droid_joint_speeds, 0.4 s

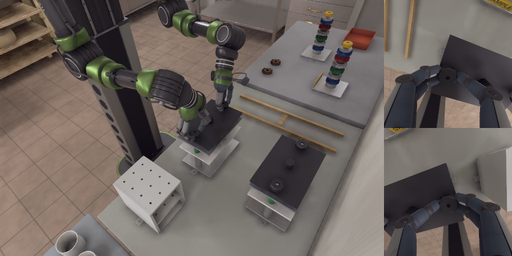R joints -5 3 96 37 -86 110, 497 -116 207, -1 -1 -100, -22 -97 1, 26, tips 0 -23 144, 12 21 146, -12 21 146. L joints -15 3 95 34 -78 119, 494 53 205, 1 1 -100, 26 -96 -1, 28, tips 0 24 144, 12 -21 146, -12 -21 146. Torso joints 825. Base. Camera 870 -501 800, -48 48 -73, 77 63 -9

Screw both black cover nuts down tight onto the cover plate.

[-0.23, -0.17, 0.19, -1.01, 0.71, 1.84, 0.91, 0.000, -0.021, 0.009, 0.000, 0.015, 0.004, 0.000, 0.015, 0.006, -0.02, 0.29, -0.38, 0.01, -0.94, -1.30, 0.91, 0.000, 0.009, 0.002, 0.000, -0.003, 0.000, 0.000, -0.003, 0.001, 0.000, 0.000, 0.000, 0.000]
